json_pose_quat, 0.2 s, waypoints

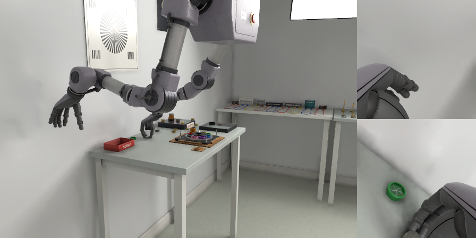R 586 -256 16, 0 0 -100, 100 8 0, 22, tips 15 27 125, 22 65 126, 5 63 126, -11 40 66, -27 37 59. L 511 317 190, 0 0 -100, -100 0 0, 96, tips 15 12 123, 26 -105 124, 5 -106 125, -16 -106 122, -40 -102 103. Base. Camera -474 1054 434, 53 -83 -19, -84 -54 0
{"right": {"position": [0.586, -0.256, 0.016], "rotation": [0.000, 0.680, 0.733, 0.000], "gripper": 0.022, "thumb": [0.015, 0.027, 0.125], "index": [0.022, 0.065, 0.126], "middle": [0.005, 0.063, 0.126], "ring": [-0.011, 0.040, 0.066], "little": [-0.027, 0.037, 0.059]}, "left": {"position": [0.511, 0.317, 0.190], "rotation": [0.000, -0.707, 0.707, 0.000], "gripper": 0.096, "thumb": [0.015, 0.012, 0.123], "index": [0.026, -0.105, 0.124], "middle": [0.005, -0.106, 0.125], "ring": [-0.016, -0.106, 0.122], "little": [-0.040, -0.102, 0.103]}, "base": [0.000, 0.000, 0.000]}

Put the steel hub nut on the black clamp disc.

{"right": {"gripper": 0.005, "thumb": [0.016, 0.043, 0.121], "index": [0.021, 0.058, 0.124], "middle": [0.005, 0.059, 0.124], "ring": [-0.011, 0.040, 0.063], "little": [-0.027, 0.037, 0.056]}}
